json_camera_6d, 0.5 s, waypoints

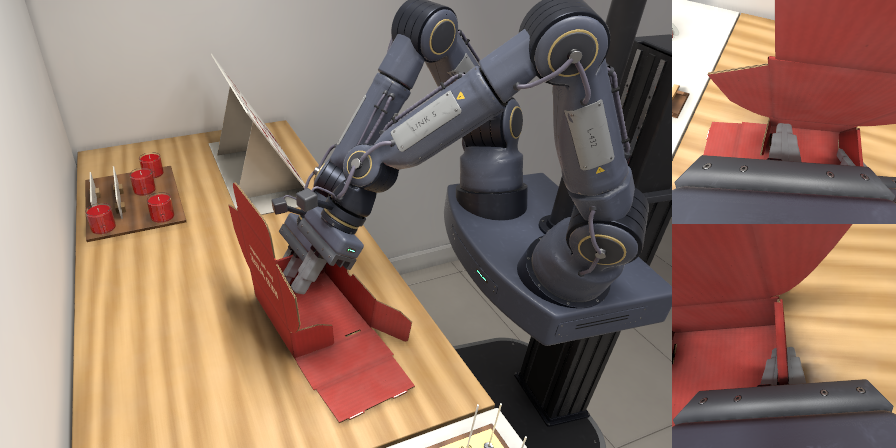R -107 109 1064, -49 84 26, -49 -50 71, 9. L -58 100 880, -50 83 24, -49 -51 71, 0. Base. Camera 726, 0 -82 -58
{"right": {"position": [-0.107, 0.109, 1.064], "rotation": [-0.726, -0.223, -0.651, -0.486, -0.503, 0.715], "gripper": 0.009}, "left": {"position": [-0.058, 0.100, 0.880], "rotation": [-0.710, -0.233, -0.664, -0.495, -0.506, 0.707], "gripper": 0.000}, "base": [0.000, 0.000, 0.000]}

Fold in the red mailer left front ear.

{"right": {"position": [-0.117, 0.112, 1.071], "rotation": [-0.663, -0.198, -0.722, -0.579, -0.476, 0.662], "gripper": 0.000}, "left": {"position": [-0.060, 0.101, 0.880], "rotation": [-0.666, -0.197, -0.719, -0.578, -0.472, 0.665], "gripper": 0.000}, "base": [0.000, 0.000, 0.000]}
